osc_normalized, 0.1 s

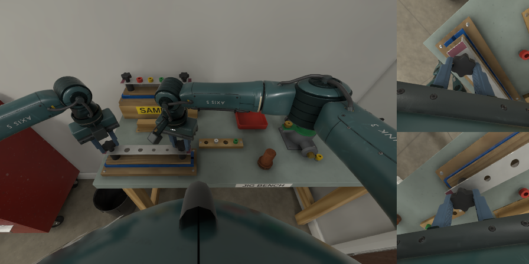R 437 57 113, 3 -4 -100, 33 94 -3, 35. L 433 295 116, 1 1 -100, 64 -77 0, 35. Base. Head 0 49. Camera 107 0 556, 66 0 -75, 0 -100 0

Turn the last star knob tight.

[0.000, 0.000, 0.000, 0.009, -0.008, -0.356, 0.53, -0.003, 0.002, 0.000, -0.005, 0.002, -0.356, 1.00, 0.000, 0.000, 0.000, 0.000, 0.000]
